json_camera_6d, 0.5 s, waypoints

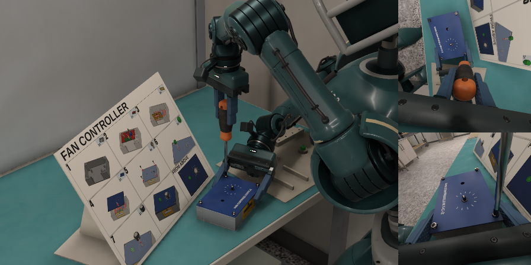R 89 140 1579, -45 75 -49, -87 -23 44, 100. L 61 -38 1532, 2 88 48, -58 -38 72, 33. Base. Camera 1783, -2 -87 -49
{"right": {"position": [0.089, 0.140, 1.579], "rotation": [-0.215, -0.626, -0.749, -0.868, -0.228, 0.440], "gripper": 0.100}, "left": {"position": [0.061, -0.038, 1.532], "rotation": [-0.812, 0.295, -0.504, -0.583, -0.378, 0.719], "gripper": 0.033}, "base": [0.000, 0.000, 0.000]}

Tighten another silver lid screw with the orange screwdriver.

{"right": {"position": [0.089, 0.140, 1.579], "rotation": [-0.216, -0.626, -0.749, -0.867, -0.230, 0.442], "gripper": 0.090}, "left": {"position": [0.062, -0.035, 1.534], "rotation": [-0.936, -0.150, 0.320, 0.353, -0.454, 0.818], "gripper": 0.000}, "base": [0.000, 0.000, 0.000]}
